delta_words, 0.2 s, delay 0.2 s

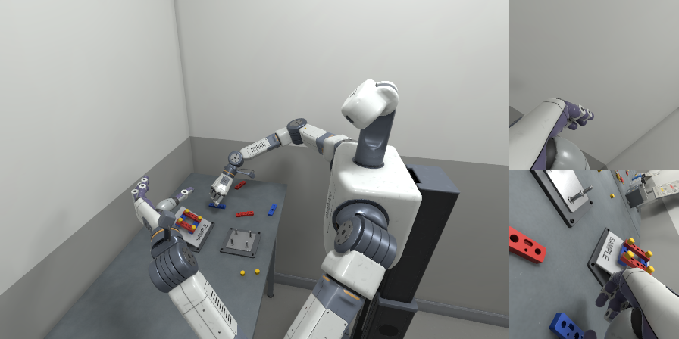R -170 747 1039, -39 92 7, -23 -2 -97, 19, tips 17 24 106, 17 70 108, 6 44 74, -9 40 66, -22 39 60. L -217 358 568, 19 -13 97, 98 14 -17, 96, tips 15 12 123, 21 -106 124, 4 -106 125, -13 -107 122, -28 -104 102. Camera 784, 0 48 88, 100 0 0

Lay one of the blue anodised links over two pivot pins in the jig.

R left 14 down 20 away 19 tipaway 1 ccw 1 tipright 2 open 1t499500500i500500500m500500499r500500500l500500500 L right 0
